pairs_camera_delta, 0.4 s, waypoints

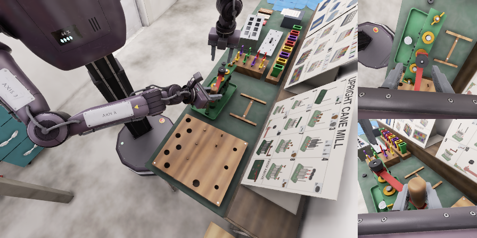R 152 -104 699, 85 -11 52, 41 76 -50, 29. L 178 -256 722, 9 50 86, 94 23 -24, 55. Base. Camera 766, -9 -51 -86

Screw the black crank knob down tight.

R: position x=+0 y=+0 z=+0 rotation rx=+0.3 ry=-0.4 rz=-0.4 grip=-1 | L: position x=-38 y=-31 z=-4 rotation rx=+0.1 ry=+0.3 rz=+0.1 | base forward=+0 left=+0 turn_left=+0.0
